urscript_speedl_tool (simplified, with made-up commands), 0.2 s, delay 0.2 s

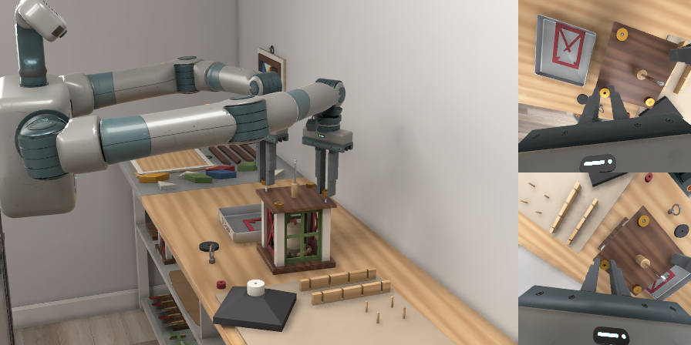R 171 702 1977, 0 100 0, -76 0 66, 22. L 15 701 2066, 0 100 0, 65 0 -76, 23. Base. Camera 918, 0 31 95, 100 1 0

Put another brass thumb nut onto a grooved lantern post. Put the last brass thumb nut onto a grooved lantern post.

right: speedl(in_tool([0.000, 0.000, 0.000, 0.00, 0.00, 0.00]), a=5)
right: rq_move(254)
left: speedl(in_tool([-0.001, -0.003, 0.002, 0.00, 0.00, 0.00]), a=5)
left: rq_move(254)
set_base([0.000, 0.000, 0.00])
